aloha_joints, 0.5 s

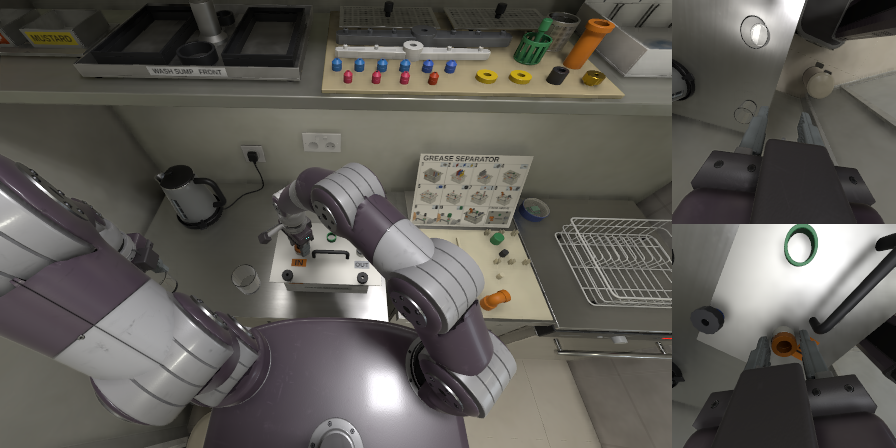R joints -43 41 30 70 0 39 87, 401 127 192, 0 0 -100, -70 -71 0, 43. L joints 54 -10 27 120 1 42 -136, 217 403 361, 1 0 -100, -99 -16 -1, 44. Torso joints 942. Base. Camera 13 5 906, 55 1 -83, 3 -100 0
[0.945, -0.170, 0.477, 2.100, 0.012, 0.728, -2.366, 0.47, -0.746, 0.719, 0.520, 1.220, -0.001, 0.686, 1.523, 0.46, 0.942, 0.000, 0.000, 0.000]

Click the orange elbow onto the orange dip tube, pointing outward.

[0.945, -0.172, 0.478, 2.102, 0.012, 0.727, -2.365, 0.47, -0.737, 0.623, 0.509, 1.275, -0.001, 0.739, 1.518, 0.61, 0.942, 0.000, 0.000, 0.000]
